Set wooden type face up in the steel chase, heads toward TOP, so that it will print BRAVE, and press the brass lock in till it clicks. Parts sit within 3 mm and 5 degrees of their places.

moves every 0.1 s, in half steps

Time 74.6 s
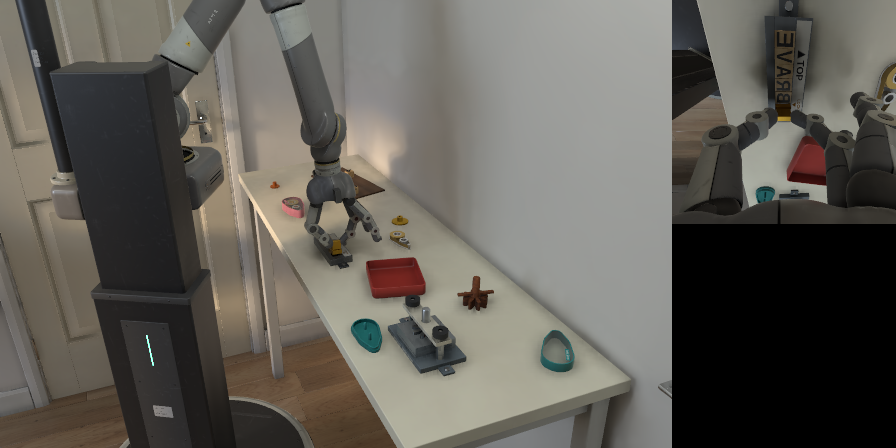C525 R490663591505600501595494531015t500480675i530595676m500518678r470595676e453502606

R497508505
R499508502
R500510500
R500512500
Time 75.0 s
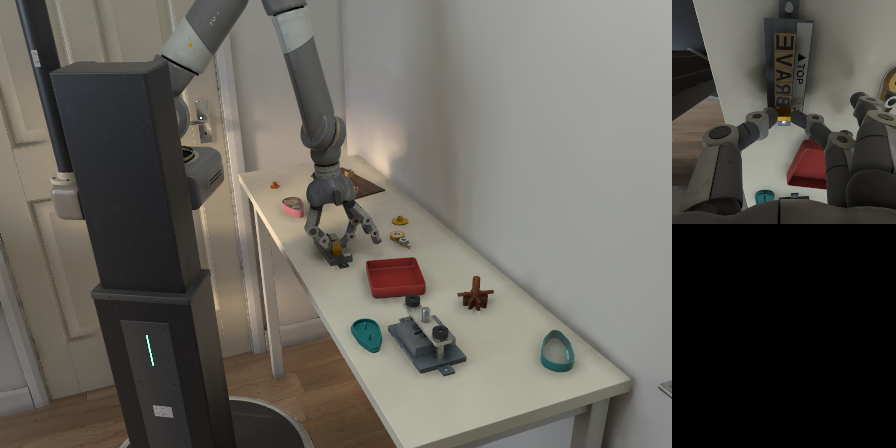C525 R490665591505600501595494532015t500480675i530595676m500518678r470595676e455504606

hold
hold
hold
R500506500t500524489m500463480
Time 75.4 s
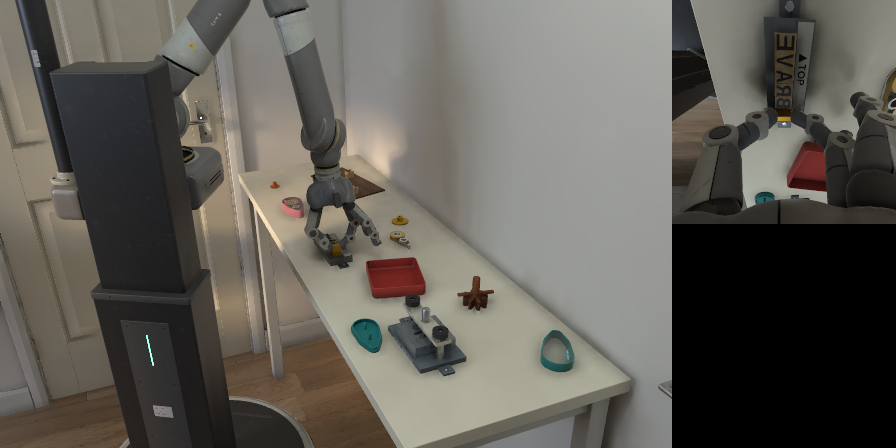C525 R490666591505600501595494532015t500480675i530595676m500518678r470595676e455504605

R500514500t500525489m500462480
R500518500
R500522500m500462480
R500524500
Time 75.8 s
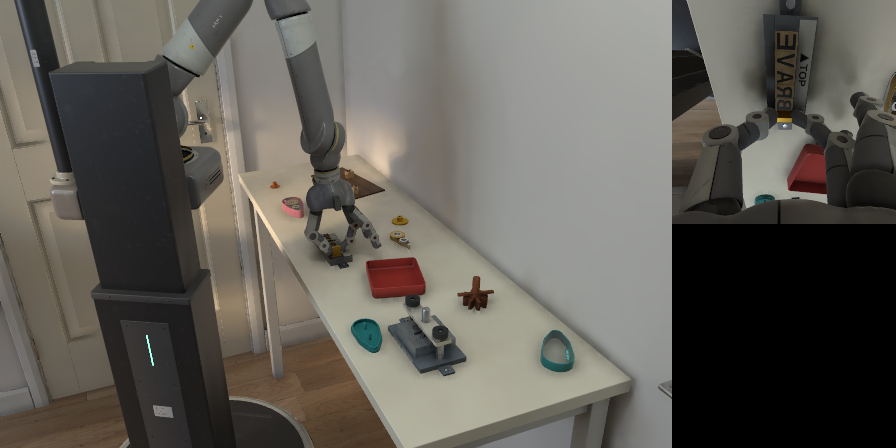C525 R490668591506600501595494532015t500480675i530595676m500518677r470595676e458505603

R502524499
R502524501
hold
R504512501
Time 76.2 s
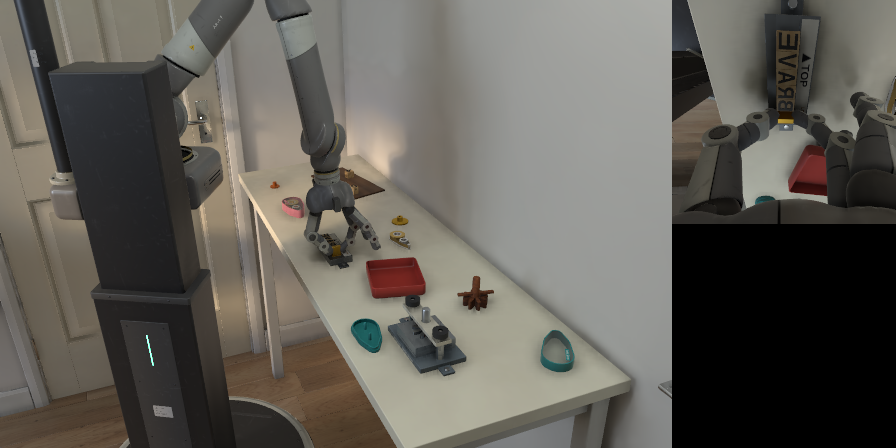C525 R489668591505600501595495531015t500482674i530595676m500520678r470595676e458506604

R504504501
R502498501
R502496501
hold
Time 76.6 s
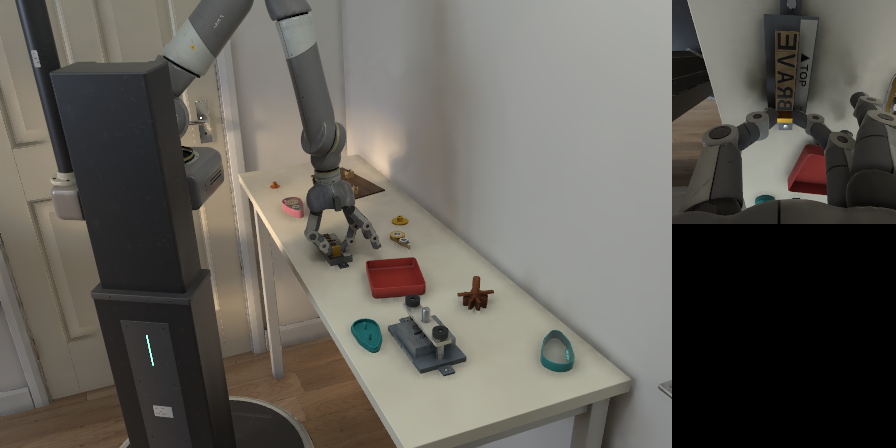C525 R490668591505600501595495531015t500480675i530595676m500519678r470595676e457505604

hold
R502496499
R502494499
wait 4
Rt500526488
hold
hold
Rt500513495m500480492
R500498500t500499500m500499500
Rt500498500m500501500
Rt500497500m500502500
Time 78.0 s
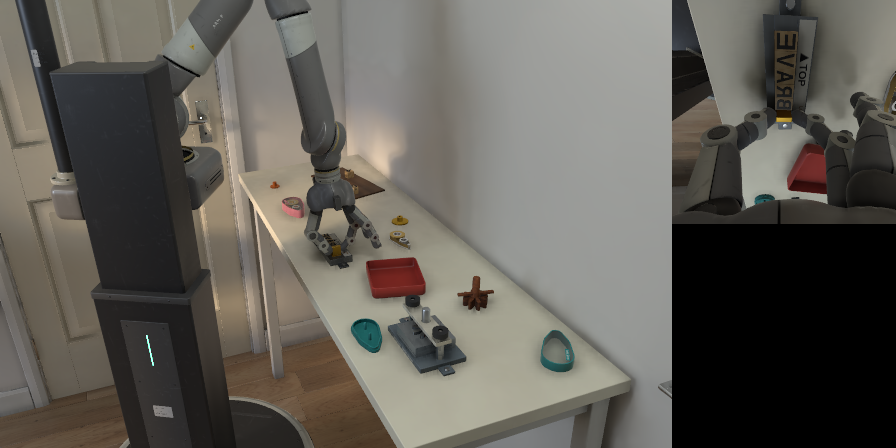C525 R490668591506600501595494532020t500477676i530595676m500520679r470595676e457505604

R500500500t500497499m500503499
Rt500493500i500508496m500509499r500508496
Rt500489500i500517491m500510499r500519490
R500498500t500492501i500517490m500508500r500520488
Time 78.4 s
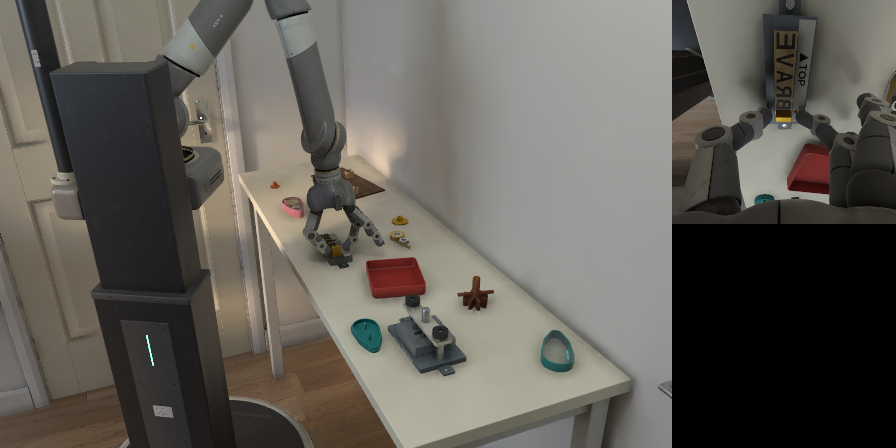C525 R490668591506600501595494532035t500470675i530606671m500528678r470607670e457505604

R500488500i500516489r500516489
R500472500i500512491r500510492
R499450502i500512491r500510492
R496434501i500508493
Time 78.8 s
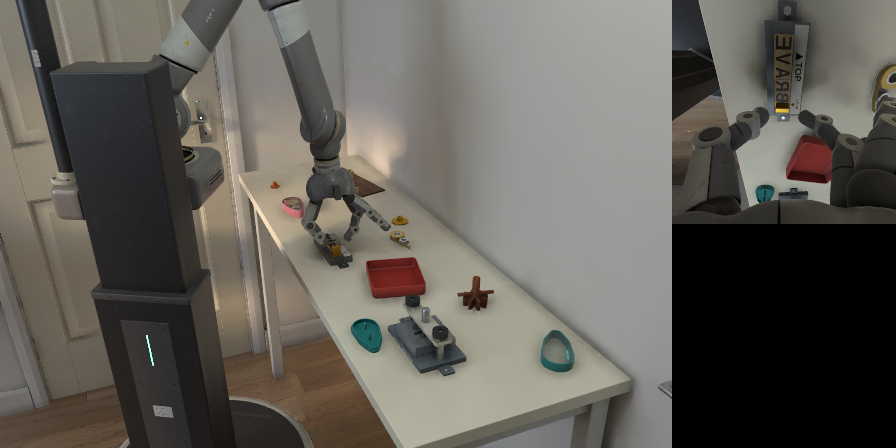C525 R490659591506600502595494532040t500467676i530621660m500530678r470621660e451501607

R489424499r500505496
R482422495i500502498
R475432493
R471448492501500502500
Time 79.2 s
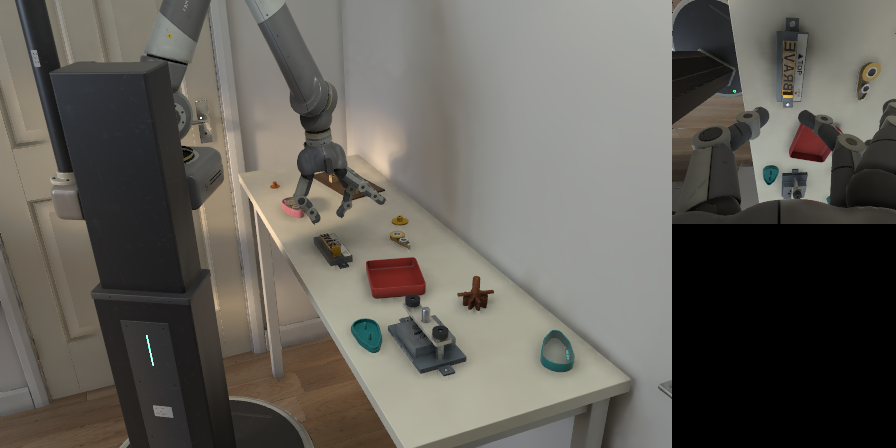C525 R485643590506600502595494532040t500467676i530624657m500530678r470625657e433492607

R477468494
R484486496
R494494500
hold
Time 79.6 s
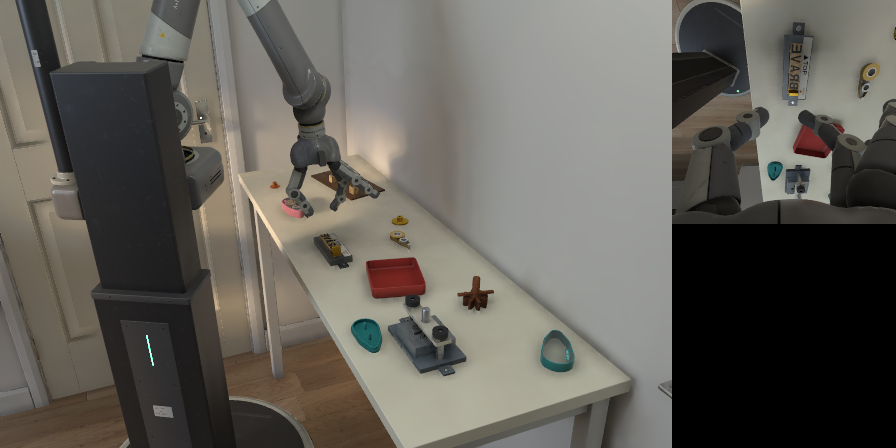C525 R483640590506600502595494532040t500467676i530624657m500530678r470625657e426488604

hold
hold
hold
hold
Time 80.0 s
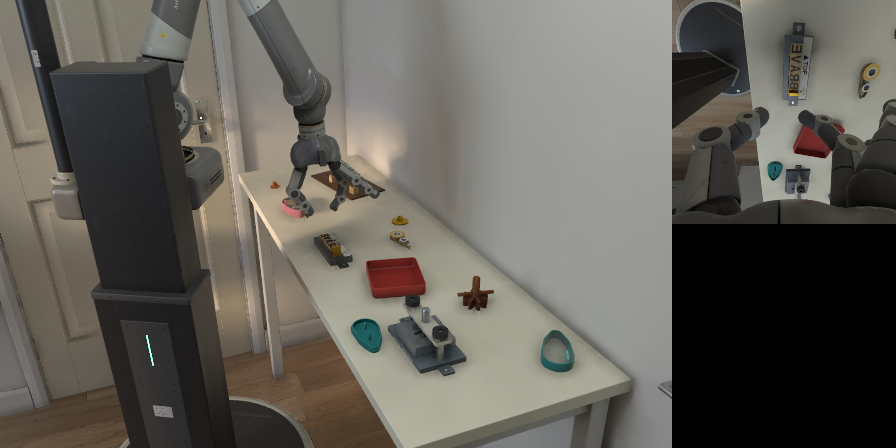C525 R483640590505600502595494532040t500467676i530624657m500530678r470625657e426488604

hold
hold
hold
